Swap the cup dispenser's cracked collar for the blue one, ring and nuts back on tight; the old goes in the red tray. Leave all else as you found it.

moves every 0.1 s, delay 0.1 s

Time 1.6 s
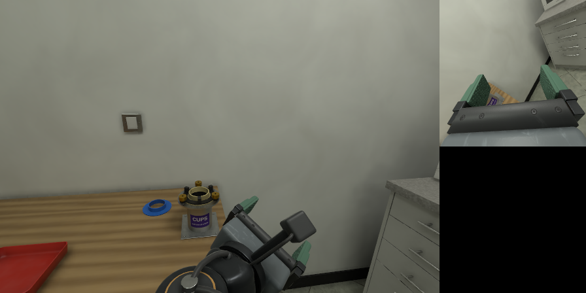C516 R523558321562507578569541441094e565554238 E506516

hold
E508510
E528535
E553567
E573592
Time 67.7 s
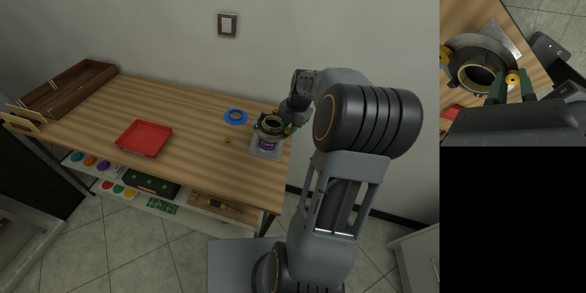C550 R560630376500600500575500434025e546546299 E498550

hold
hold
hold
hold
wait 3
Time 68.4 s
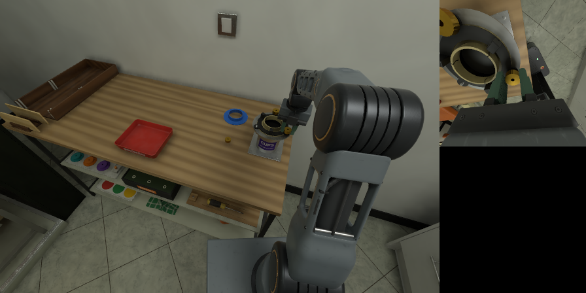C550 R560630376500600500592500461025e546546299 E498550

R500499500499501500510
R500500500499505500508
R500500500500526500500
R500500500500548500500
R499500500500558501500
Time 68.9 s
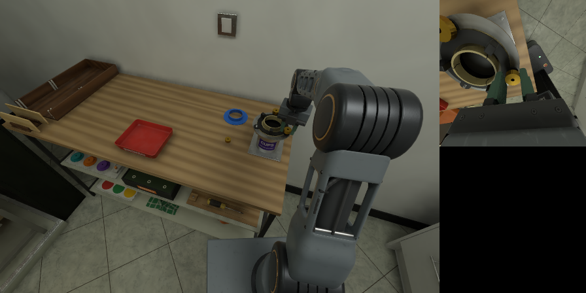C550 R561630376500600500584500446032e546546299 E498550

R499500500501560501500
R500500500501560501500
R500500500500560501500
R500500500500560501500
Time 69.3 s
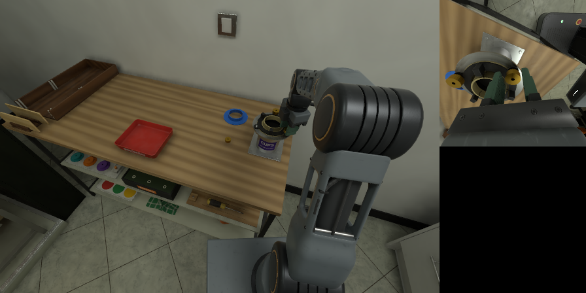C550 R560630376500600500513500401033e546546299 E498550

R500500500500560501500
R500500500501560501500
R500500500501560501500
R500500500500560502500
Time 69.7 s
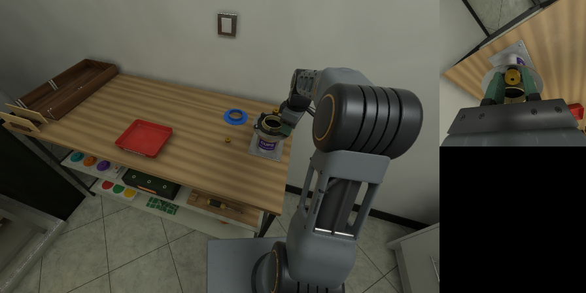C550 R560630376500600500431500428033e546546299 E498550

R500500500500560502500
R501500500501560501500
R500500500501560501500
R500500500500560501500
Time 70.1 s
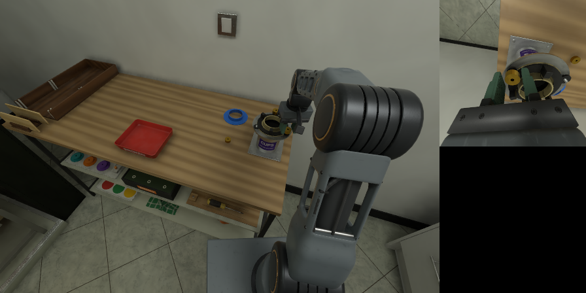C550 R560630376500600500400500508033e546546299 E498550

R500500501500560501500
R500500500501560501500
R500500500501560501500
R500500500501560501500
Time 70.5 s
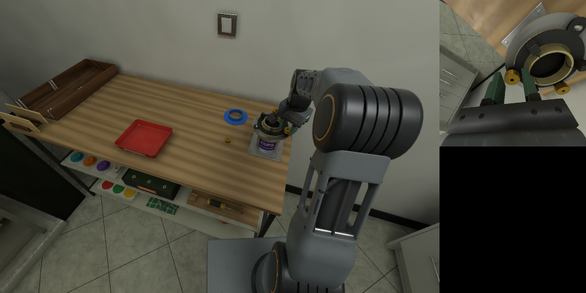C550 R560630376500600500435500576033e546546299 E498550

R500500500500560501500
R500499500500560502500
R500500500501561501500
R500500500501561501500
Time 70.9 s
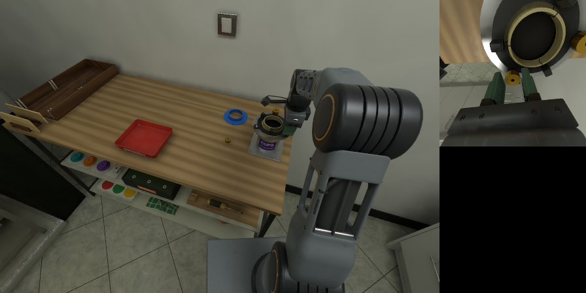C550 R560630376500600500529500596033e546546299 E498550

R500500500501560501500
R501500500501560501500
R500500500500556501484
R500500500500534501500
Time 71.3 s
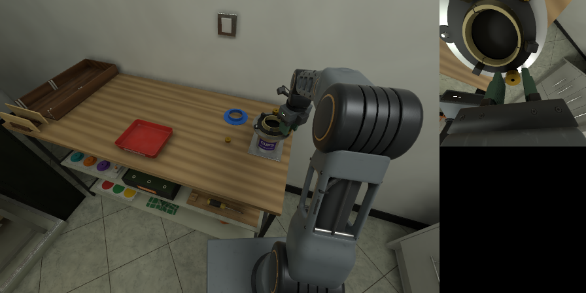C550 R560630376501600500593499536033e546546299 E498550

R500500500500507500500
R500500500500476499500
R500500500500452499500
R500499500500442499500
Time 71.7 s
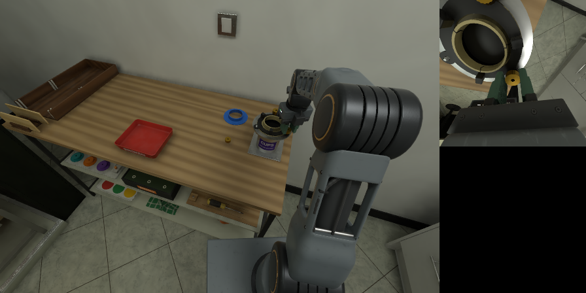C550 R560630376501600500599499514026e546546299 E498550

R500499500499440499500
R500499500499440498500
R500499500500440498500
R500499500500440499500
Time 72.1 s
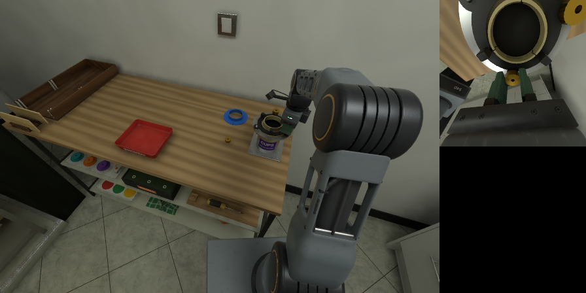C550 R560630376500600500546500589025e546546299 E498550

R500499500500439499500
R500499501500439499490
R500499501500440499500
R500499501500440498500
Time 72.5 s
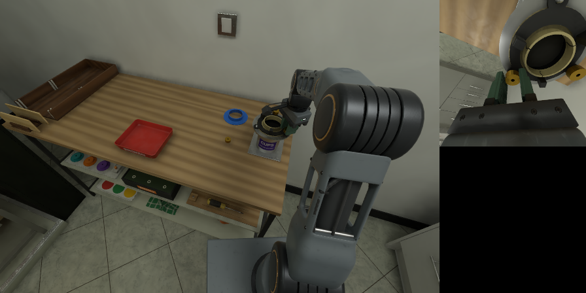C550 R560630376500600500459500591025e546546299 E498550

R500499501500440498500
R500499501500440498500
R500499501499440498500
R500499501499440498500
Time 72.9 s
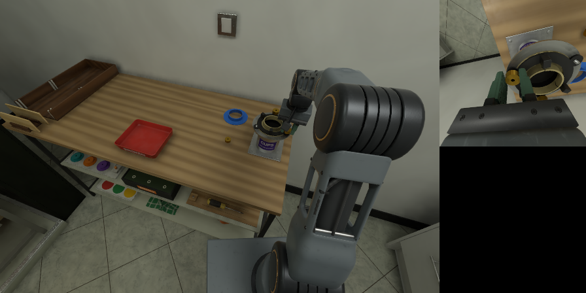C550 R560630376499600501403499525025e546546299 E498550

R500499501500440498500
R499499501500440498500
R499499501500440498500
R499499501500439498500
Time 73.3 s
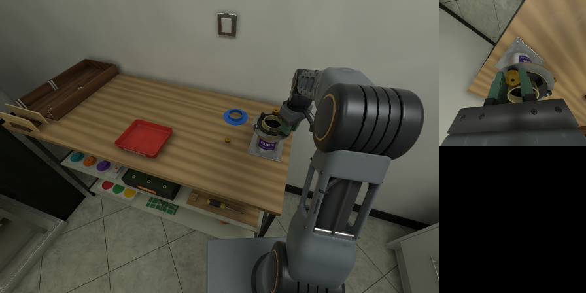C550 R560630376499600500419499441025e546546299 E498550

R499498501500439499500
R499498501500440499500
R499497500500440499500
R499497500500440499500
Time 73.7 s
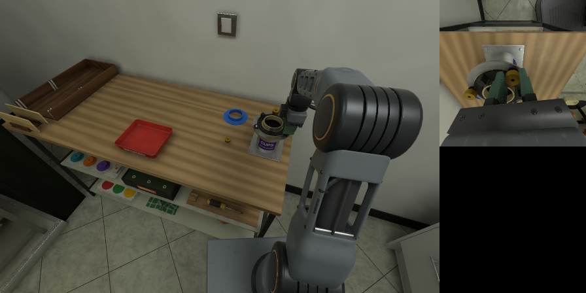C550 R560629376500600499496499400025e546546299 E498550

R499496500500440499500
R499496500500440499500
R500498500500444499500
R500500500500464499500
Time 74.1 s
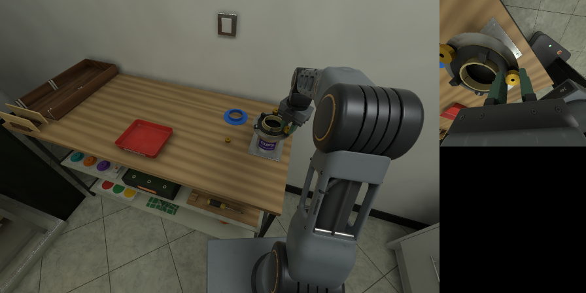C550 R560628376500600500575500434025e546546299 E498550

hold
hold
hold
hold
hold
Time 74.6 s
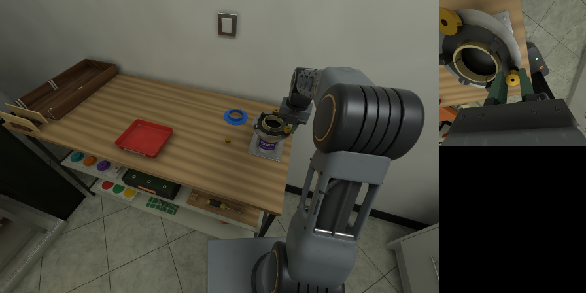C550 R560628376500600500592500461025e546546299 E498550

R501500500
hold
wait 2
R500491500
R499481498500503500500
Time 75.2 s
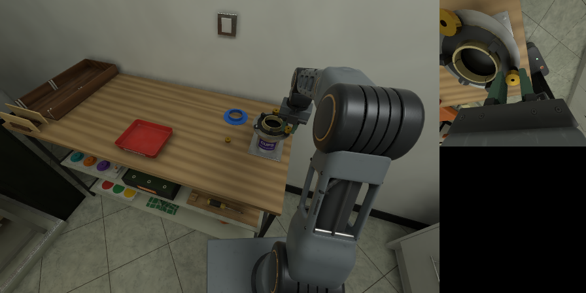C550 R561628376500600500592500461025e546546299 E498550

R494471492500519500500
R489468483500536501500
R481477472500544501500
R476492463500546501500
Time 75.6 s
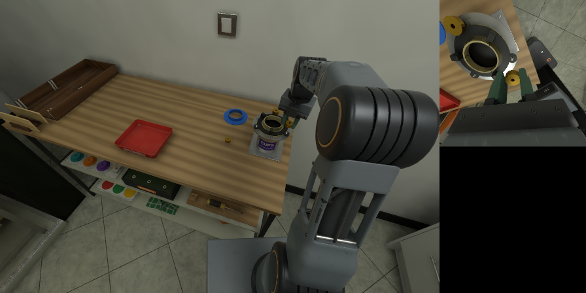C550 R558618373500600500578500437025e544543292 E498550

R474509462500546501500
R476522465500545502500
R481533472500545502500
R485538478500547501500
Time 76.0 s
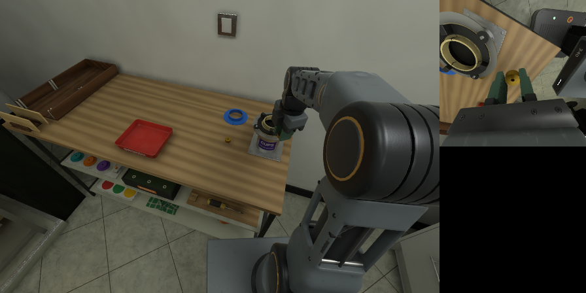C550 R548620357500600500521500402025e541538278 E498550

R487543482500547501500
R489547484500546502500
R490549485500545502500
R490549486500544501500
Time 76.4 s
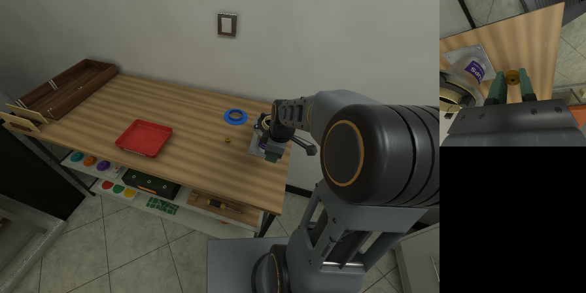C550 R542638349500600500454500411025e540538280 E498550

R490548487500542501500
R491543488500537501500
R495530492500523501500
R498517497
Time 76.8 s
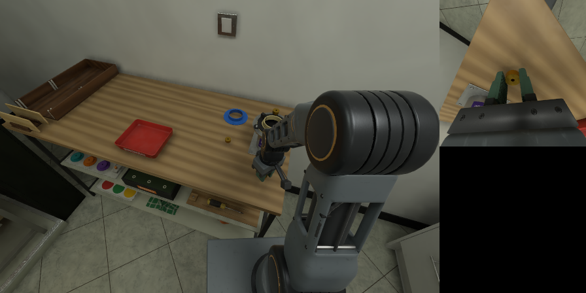C550 R538659342500600500411499454025e539542290 E498550

R500508500
R500504500
hold
hold
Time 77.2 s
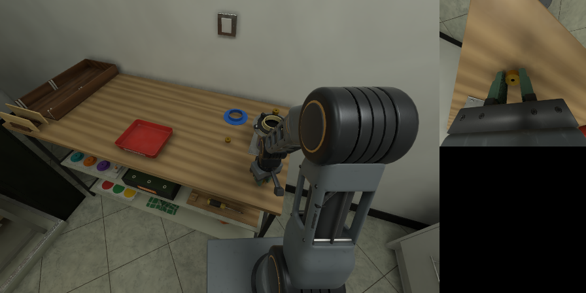C550 R538663342499600500408499460025e539543294 E498550

R500500500
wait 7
R500500500500500500515
hold
hold
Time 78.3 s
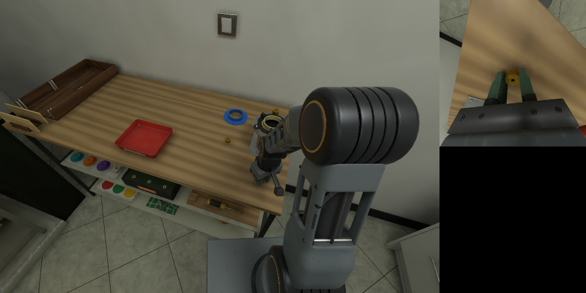C550 R538663342499600500408499460027e539543293 E498550

hold
hold
hold
R500498500
R500491500
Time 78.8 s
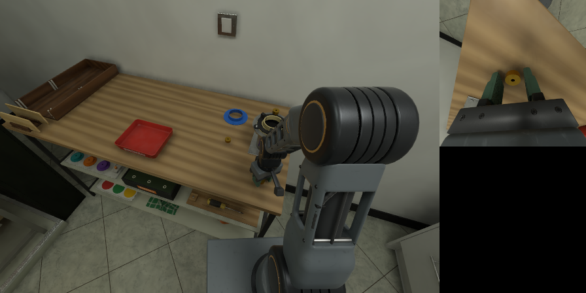C550 R538663342499600500408499460040e539543293 E498550

R501481502500505500504
R503467509500522500500
R505456515500540500500
R506450519500549501500
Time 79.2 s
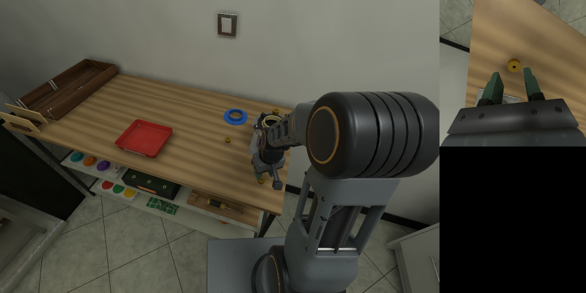C550 R538652344500600500402500481040e539541288 E498550

R506449520500552501500
R506449521500553501500
R507451521500553501500
R507456523500553501500
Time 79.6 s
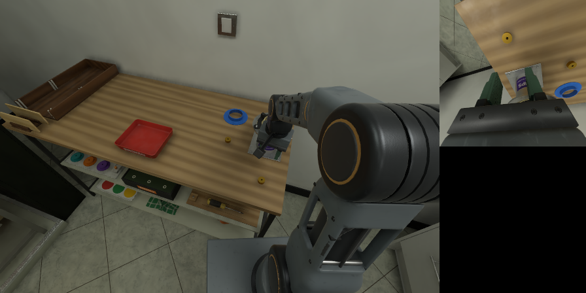C550 R541631353500600500416500554044e540538279 E498550

R507462526500553501500
R509469533500552501500
R512476540500552501500
R514487547500552501500
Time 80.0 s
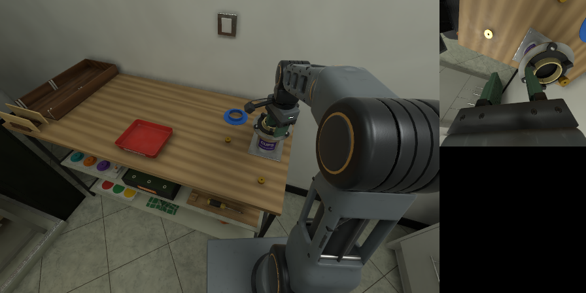C550 R544615366500600500478500598044e540539283 E498550

R514497551501551501500
R514506551501550500500
R514511549501549500500
R514514548501550501500
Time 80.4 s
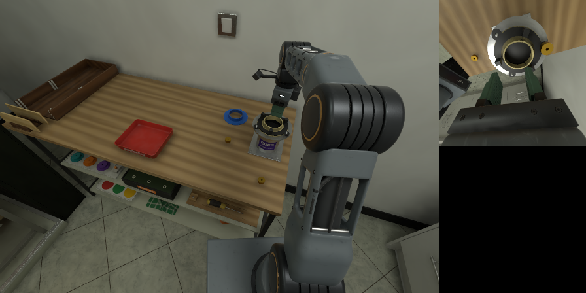C550 R550614384500600500543500590044e543547301 E498550

R513516545501548501500
R509518532501535500500
R505517518501519500500
R502510507501508500500
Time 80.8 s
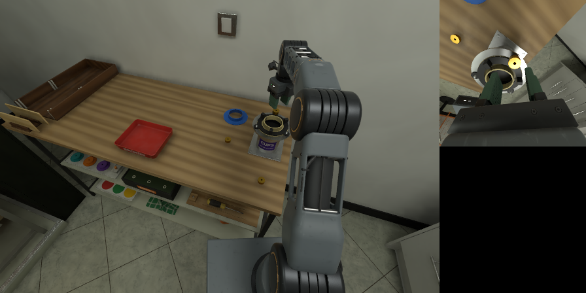C550 R554620401501600499589500546044e545560317 E498550

R501504503
hold
hold
R500505501500509500496
